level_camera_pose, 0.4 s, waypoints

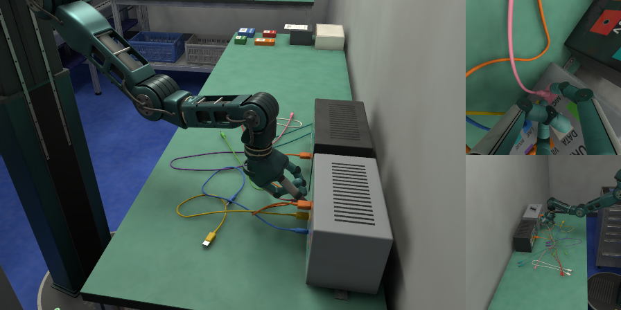R 143 585 691, 64 76 -6, 76 -64 -7, 32, tips 0 29 107, 19 11 153, -19 11 153. Base. Camera 1488, -1 56 83, 100 1 0
R536646423564576494576436493032t500500500i500500500m500500500 B500500500

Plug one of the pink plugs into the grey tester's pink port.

R531648424566574488573433487032
